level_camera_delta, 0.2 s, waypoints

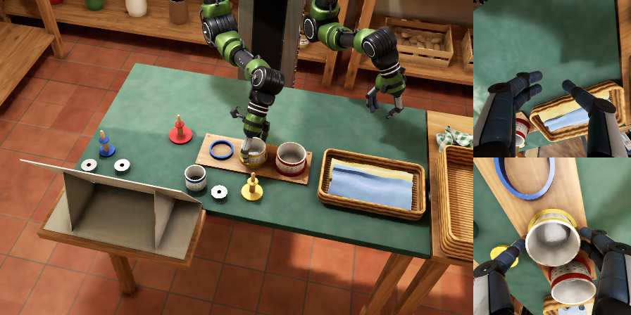R 69 1131 995, 0 100 0, 47 0 88, 83, tips 0 -50 145, 12 50 147, -12 50 147. L 476 1060 1097, 0 100 0, 73 0 -69, 31, tips 0 25 145, 12 -23 146, -12 -23 147. Base. Camera 1187, 1 76 65, 100 -1 0

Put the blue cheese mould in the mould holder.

R500500499500500500505t500497500i500502500m500502500 L500500500500500500501t500500500i500500500m500500500 B500499500
